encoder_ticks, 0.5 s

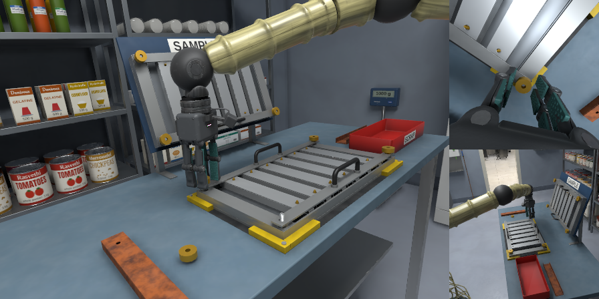R joints 104 12 61 66 -66 -73 -133, 919 16 61, 0 0 -100, 0 100 0, 40. Torso joints 608. Base. Camera 577 499 295, 48 -83 -29, -87 -48 -8
3236,2184,2741,2795,1302,1218,531,40,608,0,0,2048

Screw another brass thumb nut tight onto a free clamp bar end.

3259,2170,2693,2796,1346,1244,839,21,608,0,0,2048
